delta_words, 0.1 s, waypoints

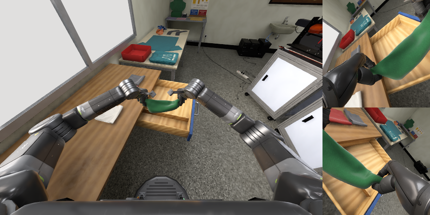R 118 500 476, 0 100 1, -12 -1 99, 1, tips 11 32 125, 18 47 124, 5 50 127, -13 48 122, -28 60 109. L -105 500 473, 0 100 1, -21 1 -98, 1, tips 17 -35 126, 24 -50 126, 5 -51 127, -13 -47 122, -27 -49 109. Base. Head 0 49. Camera 1446, 0 76 65, 100 0 0

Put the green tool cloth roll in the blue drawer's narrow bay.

R right 0 tipaway 0 close 1t506527490i502489496m500492496r500500500l500500500 L left 1 close 1t500472489i496512495m500509496r500500500l500499500 B501501492
